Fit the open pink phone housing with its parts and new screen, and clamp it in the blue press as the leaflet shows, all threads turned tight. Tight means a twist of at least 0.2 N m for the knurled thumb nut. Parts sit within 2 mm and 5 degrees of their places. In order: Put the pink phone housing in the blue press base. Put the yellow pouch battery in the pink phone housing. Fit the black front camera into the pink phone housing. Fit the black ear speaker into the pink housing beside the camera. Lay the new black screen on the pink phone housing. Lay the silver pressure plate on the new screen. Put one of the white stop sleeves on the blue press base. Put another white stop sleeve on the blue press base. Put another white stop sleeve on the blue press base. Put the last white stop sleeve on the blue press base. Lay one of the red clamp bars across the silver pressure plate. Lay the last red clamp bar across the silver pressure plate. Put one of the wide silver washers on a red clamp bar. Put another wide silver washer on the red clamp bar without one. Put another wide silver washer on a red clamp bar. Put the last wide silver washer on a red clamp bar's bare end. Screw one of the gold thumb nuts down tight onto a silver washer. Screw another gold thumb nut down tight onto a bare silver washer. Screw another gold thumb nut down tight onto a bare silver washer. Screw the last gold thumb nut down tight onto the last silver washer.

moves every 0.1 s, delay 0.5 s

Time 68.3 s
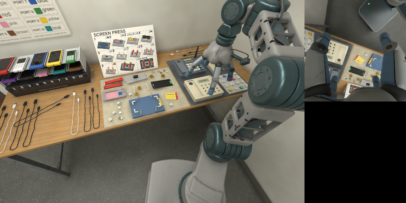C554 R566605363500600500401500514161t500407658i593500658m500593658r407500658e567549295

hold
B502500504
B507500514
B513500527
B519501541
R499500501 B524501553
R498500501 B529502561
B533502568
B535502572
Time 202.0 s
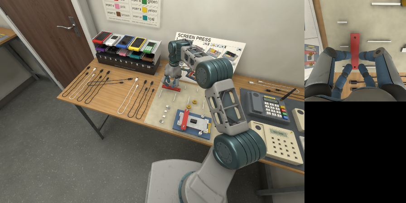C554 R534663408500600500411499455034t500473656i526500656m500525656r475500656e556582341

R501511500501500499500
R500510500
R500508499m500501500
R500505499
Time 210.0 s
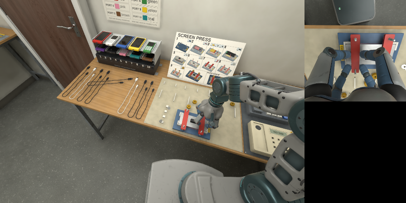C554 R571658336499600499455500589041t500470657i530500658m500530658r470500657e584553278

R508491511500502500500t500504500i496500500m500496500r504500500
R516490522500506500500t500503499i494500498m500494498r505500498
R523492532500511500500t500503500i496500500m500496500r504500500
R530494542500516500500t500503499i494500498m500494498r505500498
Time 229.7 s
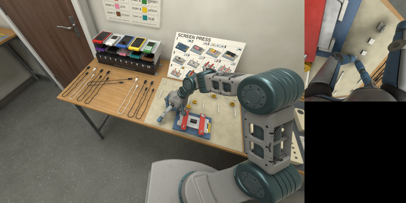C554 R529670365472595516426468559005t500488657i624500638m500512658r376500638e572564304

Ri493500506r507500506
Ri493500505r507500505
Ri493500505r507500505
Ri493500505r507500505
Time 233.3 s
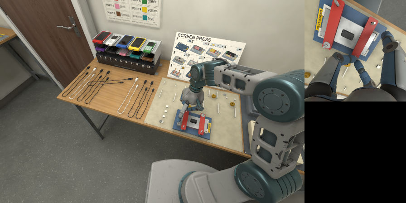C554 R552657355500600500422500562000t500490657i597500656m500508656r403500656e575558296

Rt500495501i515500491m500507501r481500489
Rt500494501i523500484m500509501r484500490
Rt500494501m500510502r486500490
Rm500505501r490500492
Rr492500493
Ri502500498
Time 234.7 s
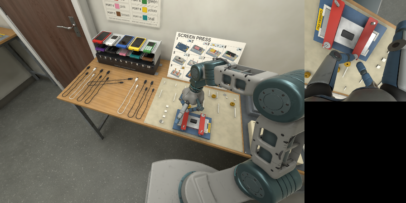C554 R552656355500600500422500562016t500483657i624500638m500517658r376500639e576557295

R473488493495494493500
R462490489493491490500
R455495488491489487500
R454500487491488486500
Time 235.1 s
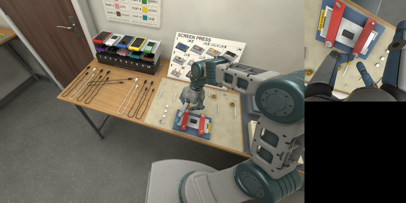C554 R552654355500600500422500562016t500483657i624500638m500517658r376500638e576557294

R453505487492487485500
R454508486493488485500
R456514487494489486500
R462519489495491488500
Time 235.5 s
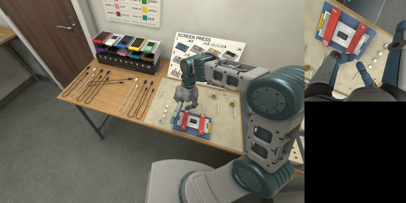C554 R543650352508599494418510556014t500484657i624500638m500516658r376500638e570557298

R475521492497494493500
R488518495499497497500
R497511498
hold
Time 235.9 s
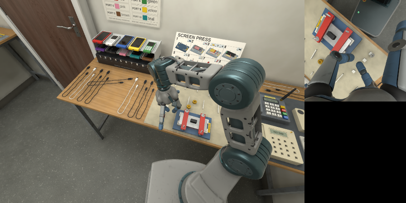C554 R525651346530594486414533539014t500484657i624500638m500516658r376500638e549561308

hold
hold
hold
hold
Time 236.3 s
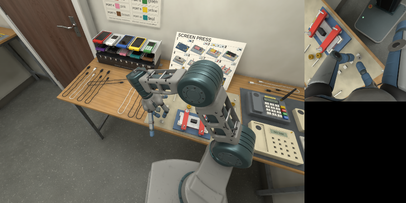C554 R514658343542589485415545529014t500484657i624500638m500516658r376500638e534567313

R500508501e499509500
R499516502e497511503
R500521501e496513504
R500521501e496511505
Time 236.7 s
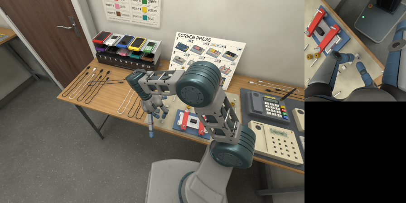C554 R513659343542590485415544529014t500484657i624500638m500516658r376500638e533567313

R500515500
R500510500
hold
Rm500502501
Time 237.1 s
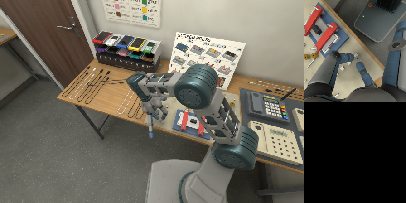C554 R513664343542590485415545529014t500484657i624500638m500516658r376500638e533570313

hold
Rt500505500m500498501
hold
Rt500505500m500497501
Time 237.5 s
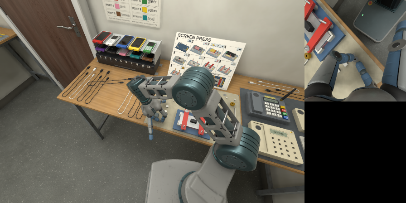C554 R513669343542590485415544529012t500484657i624500638m500514656r376500638e531573314

Rt500505500m500497501
Rt500505500m500496501
Rt500505500m500501500
Rt500502498i499500501m500496497
Rt500504496i496500503m500491494r504500503
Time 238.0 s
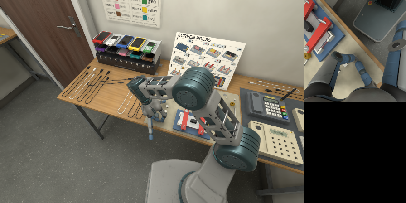C554 R513670343542590485415544529006t500487657i624500638m500512657r376500638e532573314

Ri493500506r507500506
Ri493500506
Ri493500505r507500505
Ri493500505r507500505
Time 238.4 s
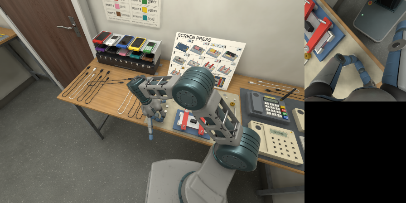C554 R513669344542590485415544529000t500492658i624500638m500511658r376500638e532573315

Ri493500505r507500505
Ri493500505r507500505
R501497500i493500505r507500505
R501491500i493500504r507500504
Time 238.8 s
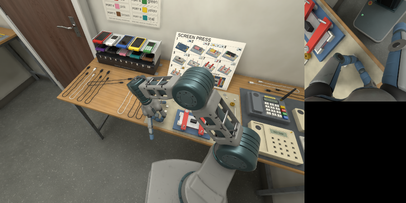C554 R513670343542590485415544529000t500491656i618500643m500511657r382500643e532573314

R502484499i494500503r507500504
R505477498500498501500
R512472495501495503500i495500502r505500503
R520469491502490507500i494500503r504500502
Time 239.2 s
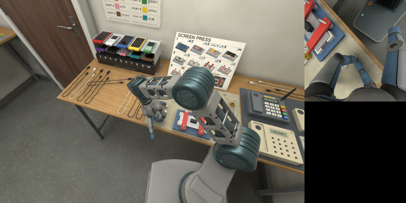C554 R513670343542590485415544529000t500491656i610500649m500511657r389500649e532573314

R528471487503485511500
R533476485503481514500
R536483485501479515500
R536489485500479515500r502500500
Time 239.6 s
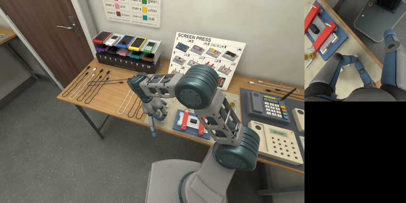C554 R514664343541590486415544528000t500491656i603500653m500511657r397500653e534569313

R536495485499479515500
R536501484498480516500
R531507487497484513500
R521511491498490508500
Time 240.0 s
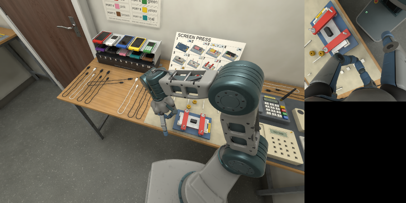C554 R524652339529596497405529511000t500491656i597500656m500510657r401500655e553557300

R510510496
R504505499499499501500
hold
hold
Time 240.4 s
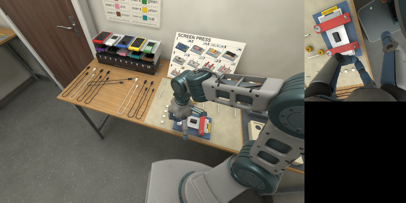C554 R539650333507600502402508481000t500491656i597500656m500510657r403500656e575551283

hold
R500503499
R500505499
R500506499
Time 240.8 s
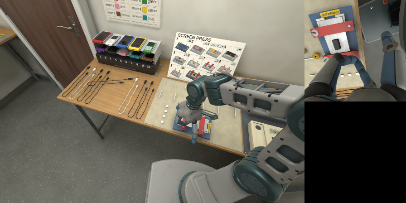C554 R544654330500600500404500472000t500491656i597500656m500510657r403500656e579550279

R500506500
R500506500
R500505500
R500503500
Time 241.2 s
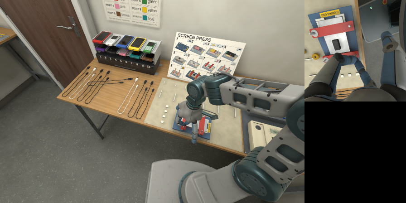C554 R544654330500600500404500472000t500491656i597500656m500510657r403500655e579550279

R500503500
hold
hold
hold
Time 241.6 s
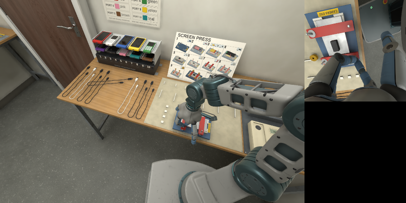C554 R544657330500600500404500472000t500491656i597500656m500510657r403500655e578551280

Rt500503498i503500498m500493496r497500499
Rt500499500i513500493m500498498r490500495
Rt500494501i519500489m500504500r481500489
Rt500492501i518500489m500507501r479500486
